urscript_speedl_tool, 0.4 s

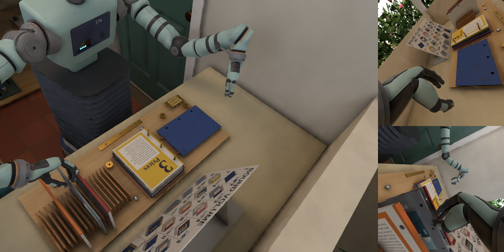R -259 676 319, 41 91 -10, 62 -19 76, 9, tips 13 28 104, 18 50 105, 3 50 105. L 223 691 739, 0 100 0, 7 0 100, 39, tips 12 -14 104, 18 -65 105, 4 -65 106. Base. Camera 858, 8 78 62, 99 -10 0

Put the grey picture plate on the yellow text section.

speedl(in_tool([0.001, 0.000, 0.007, 0.00, 0.00, 0.00]), a=5) # right
rq_move(226) # right
set_thumb([0.000, 0.000, 0.000]) # right
set_index([0.000, 0.000, 0.000]) # right
set_middle([0.000, 0.000, 0.000]) # right
speedl(in_tool([0.000, 0.000, 0.000, 0.00, 0.00, 0.00]), a=5) # left
rq_move(131) # left
set_thumb([0.000, 0.000, 0.000]) # left
set_index([0.000, 0.000, 0.000]) # left
set_middle([0.000, 0.000, 0.000]) # left
set_base([0.000, 0.000, 0.000])
